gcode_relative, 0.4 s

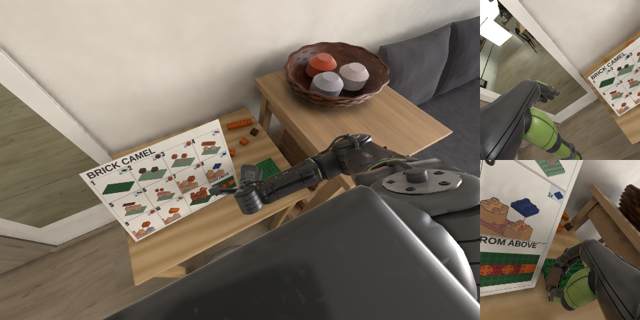R 364 -190 759, 16 -9 -98, 83 -52 18, 27, tips 15 24 124, 24 66 125, 6 66 125, -10 41 57, -22 41 52. L 266 333 1215, 0 0 -100, -100 0 0, 96, tips 15 12 123, 21 -106 124, 4 -106 125, -13 -107 122, -28 -104 102. Base. Head -26 58. Camera 83 -29 1424, 48 -23 -85, -44 -90 0

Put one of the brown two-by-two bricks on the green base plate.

T1 G91 G1 X-24.0 Y21.3 Z5.9 A9.9 B-2.2 C10.3 S11.8
T1 M100 (index) -0.9 -1.2 -0.6
T1 M100 (ring) -0.3 1.3 -0.7
T2 G91 G1 X-0.4 Y-0.4 Z0.2
